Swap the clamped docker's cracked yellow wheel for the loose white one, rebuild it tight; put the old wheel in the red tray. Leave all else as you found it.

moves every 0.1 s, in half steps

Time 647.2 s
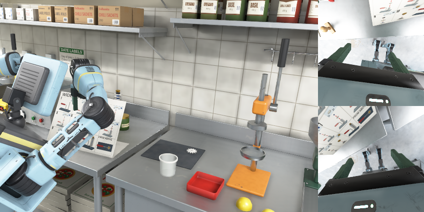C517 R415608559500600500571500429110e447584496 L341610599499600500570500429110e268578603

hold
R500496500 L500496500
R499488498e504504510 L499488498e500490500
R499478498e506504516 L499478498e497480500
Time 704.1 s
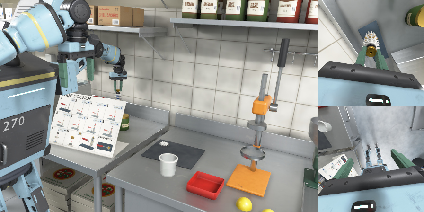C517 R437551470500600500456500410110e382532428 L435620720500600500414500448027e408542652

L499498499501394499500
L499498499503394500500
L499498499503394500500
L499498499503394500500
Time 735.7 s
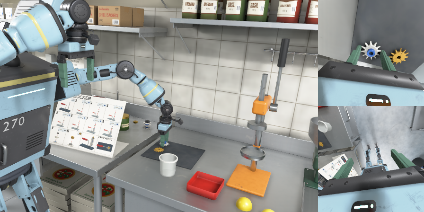C517 R437551470500600500456500410110e382532428 L515669614500600500465500407056e458563607

hold
L500492500
L500482500
L500462500
L499446501
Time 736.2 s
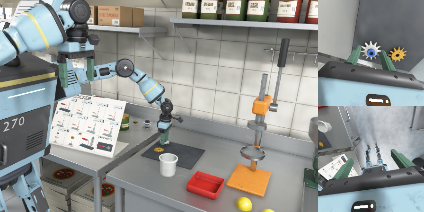C517 R437551470500600500456500410110e382532428 L515665614500600500464500407056e457559608

L499434501e481452513
L496430504501498501500
L490434515
L487442527
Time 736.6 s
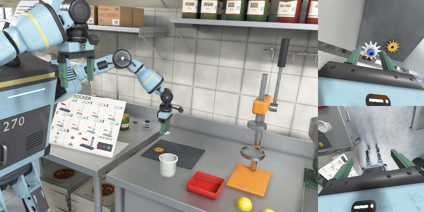C517 R437551470500600500456500410110e382532428 L514650615500600500465500406056e453549610

L480458539500498500500
L473468552
L467476560500498500500
L464482566
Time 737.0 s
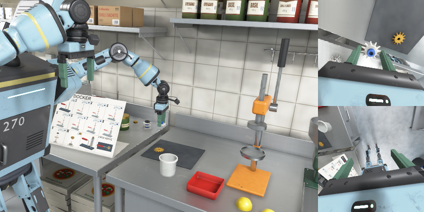C517 R437551470500600500456500410110e382532428 L509642626501600500466500406056e446542617

L464484569500498503500
L463484570500496503500
L463484570
L463486570500498500500
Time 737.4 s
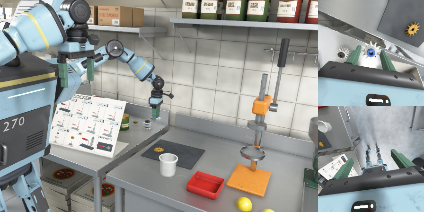C517 R437551470500600500456500410110e382532428 L501639641500600500468500405056e439540626

L463484570500498500500
L463484570
L463484570501498501500
L463484570
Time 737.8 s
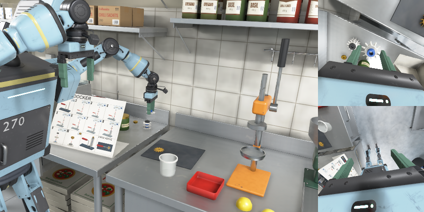C517 R437551470500600500456500410110e382532428 L493635657500600500470500405056e432539633

L463484568500496500500
L463484568
L460482567
L456482566501498501500
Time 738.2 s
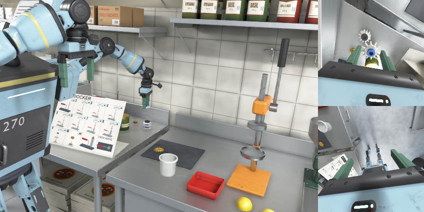C517 R437551470500600500456500410110e382532428 L484631672500600500471500404056e426538639

L454482562
L453480560501496501500
L450480558
L449480556500498500500
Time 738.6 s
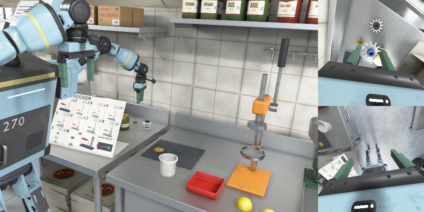C517 R437551470500600500456500410110e382532428 L474627685500600500474500404056e420538643

L446478556500498500500
L443478553e464496518
L442478552501498501500e463496517
L442478552
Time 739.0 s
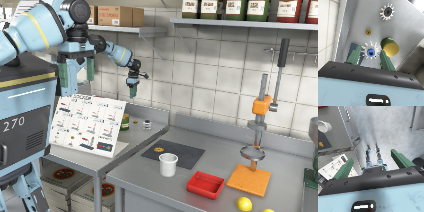C517 R437551470500600500456500410110e382532428 L462622697500600500475500403056e412537647

L442478552500498500500
L443478550500496500500
L443478550
L442478552
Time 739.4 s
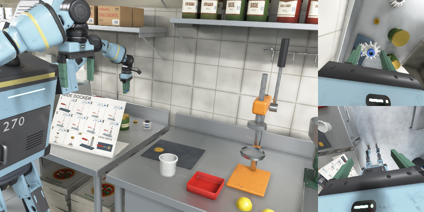C517 R437551470500600500456500410110e382532428 L449617708500600500477500403056e406537650

L442478552499498501500
L444480549
L454488542501498501500
L467498529
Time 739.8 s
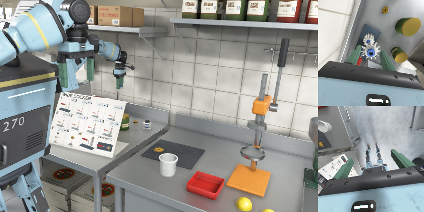C517 R437551470500600500456500410110e382532428 L438613718500600500478500402056e401540653

L481508515500498500500
L494514506
hold
L501504499
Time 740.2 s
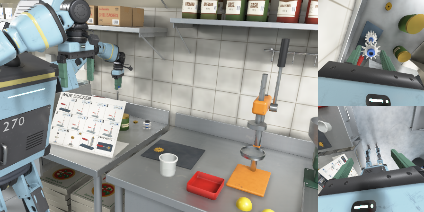C517 R437551470500600500456500410110e382532428 L435616720500600500479500402056e401542654

hold
L500500500
hold
L499508501
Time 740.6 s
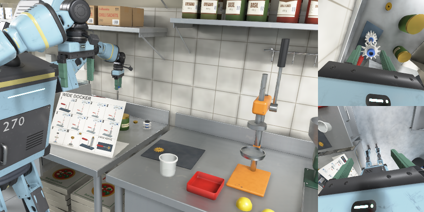C517 R437551470500600500456500410110e382532428 L436616720500600500479500402056e401542654

L499518499
L499522499
L500520500
L500520500
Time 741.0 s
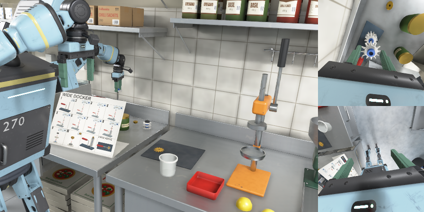C517 R437551470500600500456500410110e382532428 L435620720500600500479500402056e401544655

L500522500
L500522500
L500524500
L500524500
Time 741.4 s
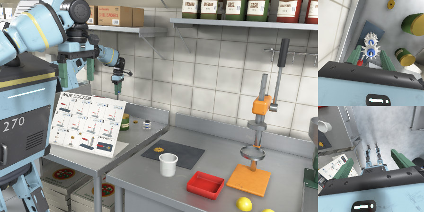C517 R437551470500600500456500410110e382532428 L435625720500600500479500402056e401546656

L500526500
L500528500
L500528500
L500526500
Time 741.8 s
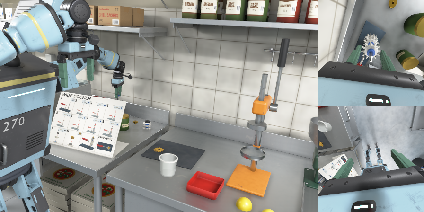C517 R437551470500600500456500410110e382532428 L435631720500600500479500402056e402548657

L500528500
L500528500
L500526500
L501524501
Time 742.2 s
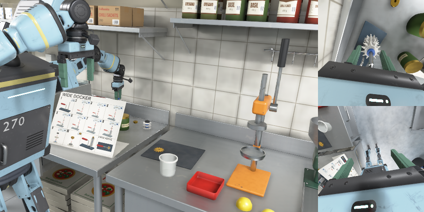C517 R437551470500600500456500410110e382532428 L435637720500600500479500402056e403551658

L500522500
L500512500
hold
hold
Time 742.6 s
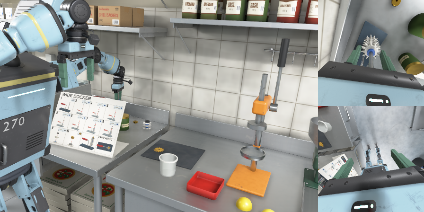C517 R437551470500600500456500410110e382532428 L435639720500600500479500402056e403553658

L500500500500500500519
hold
hold
hold
